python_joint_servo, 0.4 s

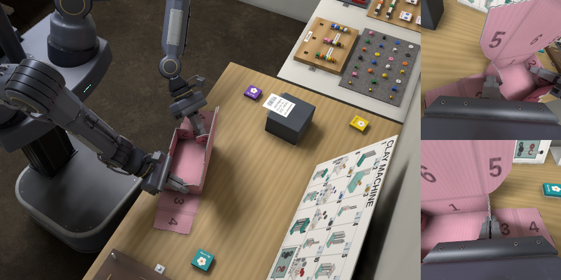R joints -13 68 -7 99 0 -34 -17, 606 -29 808, 73 29 -62, 36 -93 0, 2. L joints 42 66 37 115 5 -33 -50, 546 151 817, 72 -32 -62, -13 -93 33, 0. Torso joints 541. Base. Camera 979 -473 1896, -31 47 -83, 84 54 0
right.servo_j([-0.230, 1.179, -0.121, 1.734, 0.000, -0.590, -0.293])
right.gripper.move(0.002)
left.servo_j([0.740, 1.146, 0.640, 2.000, 0.087, -0.583, -0.867])
left.gripper.move(0.000)
torso.move(0.541)
base.move(0.000, 0.000, 0.000)

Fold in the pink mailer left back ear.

right.servo_j([-0.237, 1.180, -0.124, 1.734, 0.013, -0.594, -0.294])
right.gripper.move(0.000)
left.servo_j([0.633, 1.164, 0.624, 1.910, 0.161, -0.562, -0.868])
